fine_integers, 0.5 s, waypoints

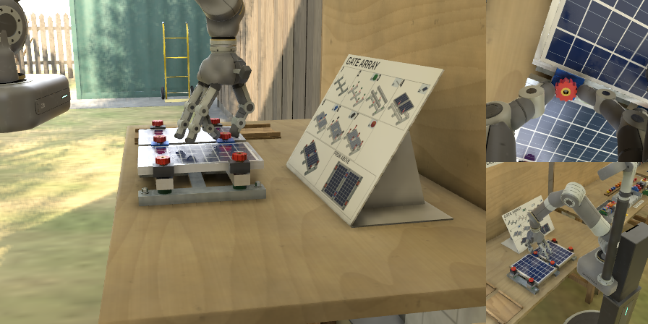R 492 212 101, 0 0 -100, -86 -51 0, 26, tips 0 -27 176, 30 99 175, 0 23 178, -30 99 175. Base. Camera 555 -1069 348, -2 97 -25, 100 1 -1
49194,21250,10074,27283,-15514,-18,2615,0,-2688,17614,3034,9946,17489,0,2256,17767,-3034,9878,17522,0,0,0

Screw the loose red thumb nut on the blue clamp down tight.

49233,21219,10095,31332,1451,15,3560,0,-3028,17618,3034,12309,15881,0,2756,17767,-3034,12070,15987,13,3,0
